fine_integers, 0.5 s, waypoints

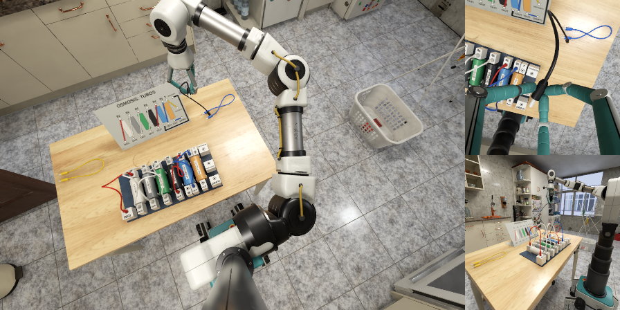R 597 -114 443, 0 0 -100, -26 -97 0, 9, tips 0 -16 199, 7 6 197, -6 6 197. Base. Camera 47 -32 1122, 32 -16 -93, -44 -90 0
59654,-11379,44256,-31109,4114,72,915,0,-1613,19886,663,554,19679,-586,566,19663,0,0,0

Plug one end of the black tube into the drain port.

59660,-11399,44265,-31120,4118,56,525,0,573,19091,712,-824,19433,-674,-804,19441,0,-7,0
